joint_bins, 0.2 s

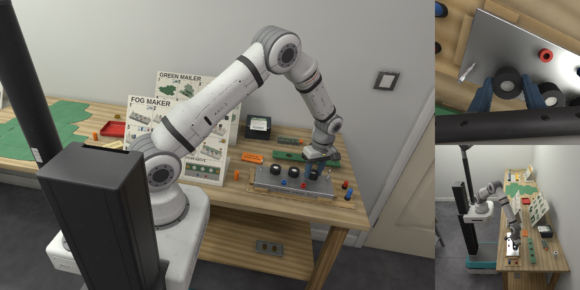R joints 52 48 93 0 39 99, 421 -463 62, 0 0 -100, -47 88 0, 41. Torso joints 588. Base. Camera -433 -248 734, 81 15 -57, 20 -98 3

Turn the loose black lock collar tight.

128 127 129 127 127 208 74 128 128 128 128
